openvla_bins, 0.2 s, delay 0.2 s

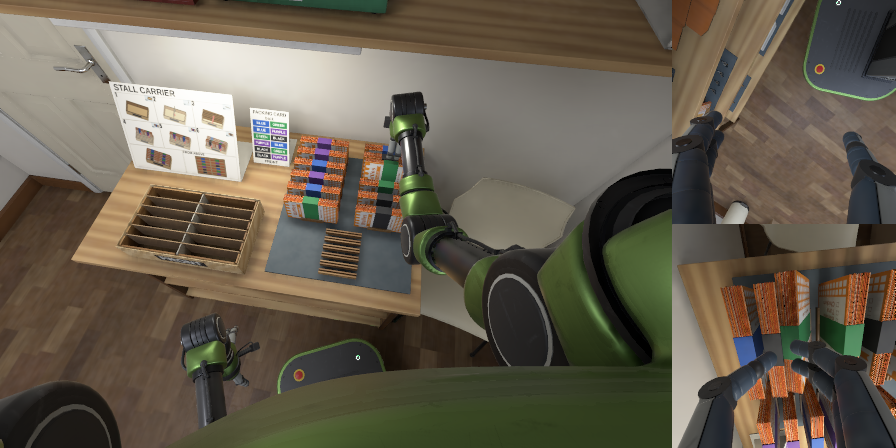R 186 -234 964, -1 51 86, -16 85 -50, 14, tips 0 -16 146, 12 15 146, -12 15 146. L -278 375 840, -6 32 95, 35 90 -28, 126, tips 0 75 145, 12 -74 147, -12 -74 147. Base. Head -15 62. Camera 904, 0 -47 -89

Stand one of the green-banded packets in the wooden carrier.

128 128 128 128 128 128 29 128 128 128 128 128 128 128 128 128 128 128 128 128 128 128 255 128 128 128 128 128 128 128 128 128 128 128 128 128 128
